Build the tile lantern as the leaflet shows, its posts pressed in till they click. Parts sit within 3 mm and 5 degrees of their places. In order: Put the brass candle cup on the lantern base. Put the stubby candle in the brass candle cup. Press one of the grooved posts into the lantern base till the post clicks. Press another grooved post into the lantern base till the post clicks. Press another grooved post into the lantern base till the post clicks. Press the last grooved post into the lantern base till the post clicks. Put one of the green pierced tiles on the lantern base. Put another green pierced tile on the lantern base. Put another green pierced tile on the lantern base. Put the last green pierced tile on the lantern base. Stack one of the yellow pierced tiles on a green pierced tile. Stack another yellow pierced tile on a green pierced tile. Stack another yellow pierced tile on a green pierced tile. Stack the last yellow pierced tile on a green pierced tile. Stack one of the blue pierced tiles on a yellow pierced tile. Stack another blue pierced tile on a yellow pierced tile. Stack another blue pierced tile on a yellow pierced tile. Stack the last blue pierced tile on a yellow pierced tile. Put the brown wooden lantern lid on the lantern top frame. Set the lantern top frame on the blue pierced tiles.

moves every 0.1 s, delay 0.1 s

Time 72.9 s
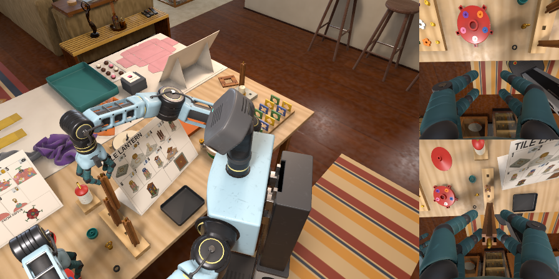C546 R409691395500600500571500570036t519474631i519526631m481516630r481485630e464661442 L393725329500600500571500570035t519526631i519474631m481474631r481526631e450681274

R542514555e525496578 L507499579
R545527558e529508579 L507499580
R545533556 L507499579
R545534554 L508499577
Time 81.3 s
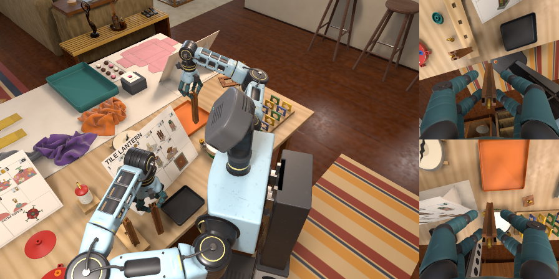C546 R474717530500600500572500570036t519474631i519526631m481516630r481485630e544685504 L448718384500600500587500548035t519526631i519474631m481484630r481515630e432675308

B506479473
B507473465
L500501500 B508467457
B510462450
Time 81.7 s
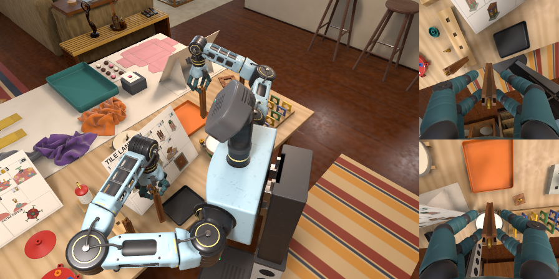C546 R486717542500600500576500564036t519474631i519526631m481516630r481485630e554685511 L448718398500600500591500542035t519526631i519474631m481484630r481515630e427675324

B511457444
B512452438
B512448433
B513444427
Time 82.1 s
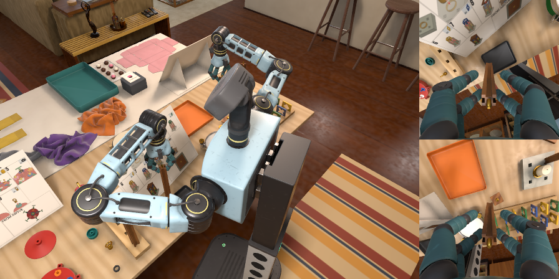C546 R512717564501600500586499552036t519474631i519526631m481516630r481485630e576685523 L452719428501600500596499527035t519526631i519474631m481484630r481515630e421675360

B513440423
B513437419
B513436417
B514435415
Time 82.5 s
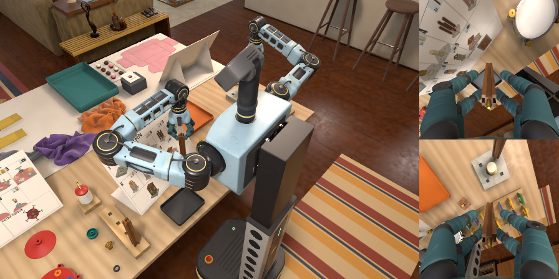C546 R557717589500600500595500532036t519474631i519526631m481516630r481485630e610685534 L470718470500600500600500505035t519526631i519474631m481484630r481515630e423674410

B515434414
B515433414
B514433414
B514434415
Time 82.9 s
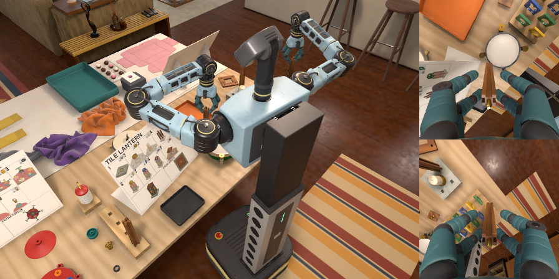C546 R611717604500600500600500507036t519474631i519526631m481516630r481485630e649685537 L496718510500600500598500481035t519526631i519474631m481484630r481515630e437674463

B514436417
B513439420
B513442424
B512445429
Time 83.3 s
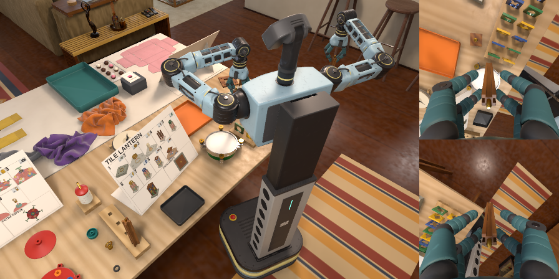C546 R667717605500600500599500483036t519474631i519526631m481516630r481485630e687685531 L533718541500600500591500458035t519526631i519474631m481484630r481515630e463674510

B512448433
B511453439
B511458445
B509463451
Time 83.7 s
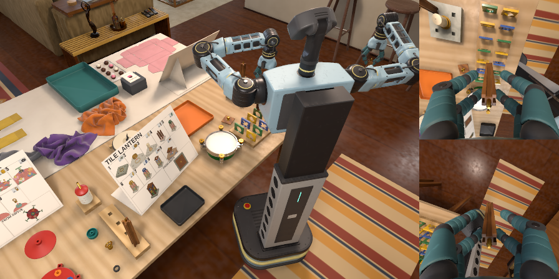C546 R710717596500600500593500464036t519474631i519526631m481516630r481485630e716685520 L566718560500600500581500441035t519526631i519474631m481484630r481515630e492675543

B506467456
B505473465
B506480475
B505487483
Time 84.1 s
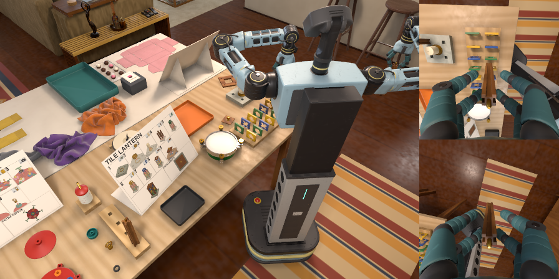C546 R736717585500600500588500453036t519474631i519526631m481516630r481485630e733685511 L589718567500600500572500431035t519526631i519474631m481484630r481515630e515675561

B503493491
hold
hold
hold
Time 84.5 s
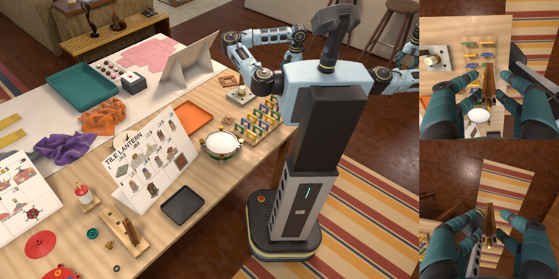C546 R743717583500600500586500450036t519474631i519526631m481516630r481485630e738685508 L595718570500600500570500429035t519526631i519474631m481484630r481515630e521675565

hold
hold
hold
hold
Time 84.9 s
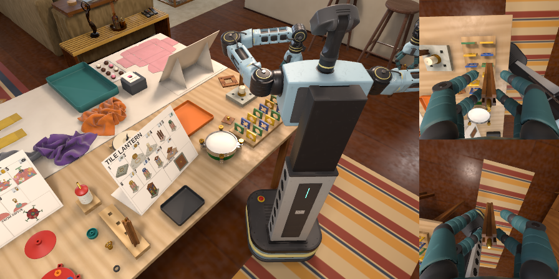C546 R743717583500600500586500450036t519474631i519526631m481516630r481485630e737685508 L596718570500600500570500429035t519526631i519474631m481484630r481515630e522675565

hold
hold
hold
L494501505
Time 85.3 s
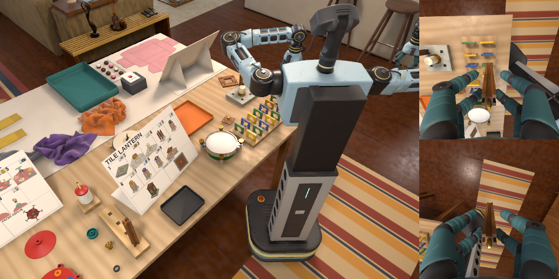C546 R743717583500600500586500450036t519474631i519526631m481516630r481485630e737685508 L595718570500600500570500429035t519526631i519474631m481484630r481515630e522675565

L485501512
L470502524
L459502534
L449503543
